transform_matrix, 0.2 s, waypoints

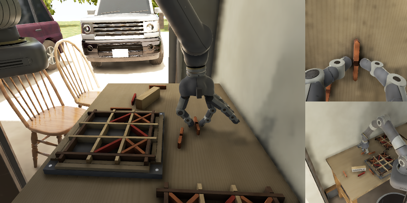R 547 -371 30, 7 -5 -100, 77 -63 9, 16, tips 0 -21 176, 30 125 157, 0 18 178, -30 125 157. Base. Camera 92 -755 396, 51 74 -44, 82 -58 -3
matrix: 0.632 0.772 0.068 0.547 0.775 -0.630 -0.052 -0.371 0.003 0.086 -0.996 0.030; gripper: 0.016; thumb: 0.000 -0.021 0.176; index: 0.030 0.125 0.157; middle: 0.000 0.018 0.178; ring: -0.030 0.125 0.157
base: 0.000 0.000 0.000

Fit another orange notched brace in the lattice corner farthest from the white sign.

matrix: 0.631 0.772 0.069 0.546 0.775 -0.629 -0.054 -0.370 0.002 0.088 -0.996 0.028; gripper: 0.007; thumb: 0.000 -0.017 0.176; middle: 0.000 0.013 0.178; ring: -0.030 0.124 0.157
